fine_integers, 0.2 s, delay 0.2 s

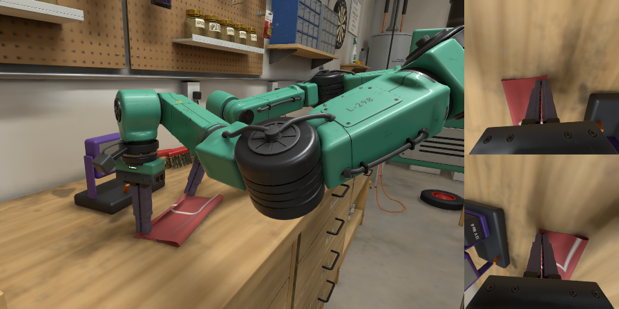R 554 146 923, 26 23 -94, -93 -21 -31, 2. L 512 332 919, 0 0 -100, 97 25 0, 3. Camera 103 660 1207, 52 -81 -27, -84 -54 3
55368,14581,92275,-22015,17133,-952,228,51178,33185,91863,19263,24783,-6,253

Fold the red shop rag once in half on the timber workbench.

55308,14503,92388,-22003,17143,-954,79,51157,33178,91804,19268,24779,-9,0
